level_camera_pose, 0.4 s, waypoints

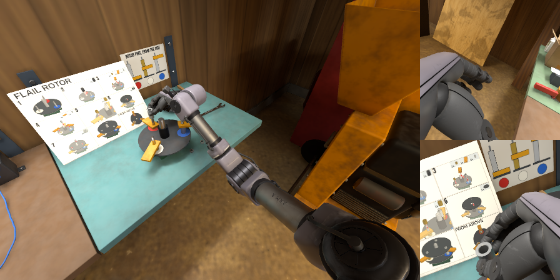R -244 430 601, -77 61 -19, -26 -3 96, 15, tips 14 31 124, 22 61 125, 5 61 125, -12 43 56, -28 40 51. L -563 333 -273, -82 57 3, 3 0 100, 96, tips 15 12 123, 26 -105 124, 5 -106 125, -16 -106 122, -40 -102 103. Base. Head -58 45. Camera 581, 0 71 71, 100 0 0
R439607400423561481474497596015t500500500i500500500m500500500r500500500l500500500 L359583182418557503503500600096t500500500i500500500m500500500r500500500l500500500 B500500500 E500500

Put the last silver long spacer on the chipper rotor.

R439609400423561481474497596000t503516495i499492497m500493497l500499501
